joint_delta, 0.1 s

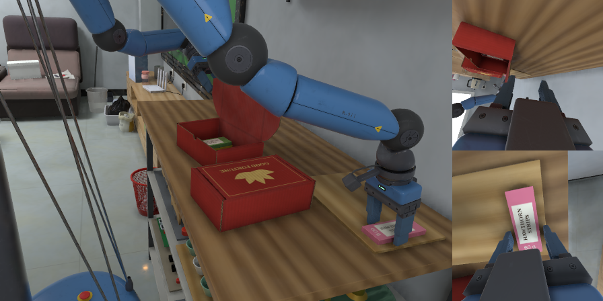R joints 32 34 43 4 -66 -21, 574 -508 26, 19 -4 -98, -21 -98 0, 64. L joints 18 24 69 50 -97 89, 592 204 156, 16 -75 -64, 98 21 0, 52. Torso joints 751. Base. Camera -58 -802 431, 53 75 -39, 83 -55 7

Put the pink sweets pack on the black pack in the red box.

R500501498500501500485 B500500500
